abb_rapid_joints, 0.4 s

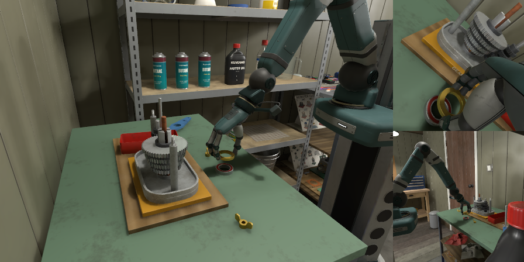R joints -15 26 123 -6 0, 551 146 842, 0 0 -100, 97 26 0, 46, tips 15 16 124, 24 77 125, 7 77 125. Torso joints 566. Camera 716 764 1176, -11 -92 -38, -99 12 1
MoveAbsJ [-14.8,26.4,122.8,-6.2,0.0], vmax, fine, tool0;
g_MoveTo 45.8;
Set_thumb [14.6,15.9,124.4];
Set_index [23.6,76.6,125.3];
Set_middle [6.6,76.9,125.2];
Set_torso [565.5];

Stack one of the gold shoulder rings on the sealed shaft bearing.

MoveAbsJ [-14.8,29.0,122.7,-8.8,0.0], vmax, fine, tool0;
g_MoveTo 30.8;
Set_thumb [15.3,32.2,122.1];
Set_index [22.6,68.4,124.2];
Set_middle [6.6,68.5,123.2];
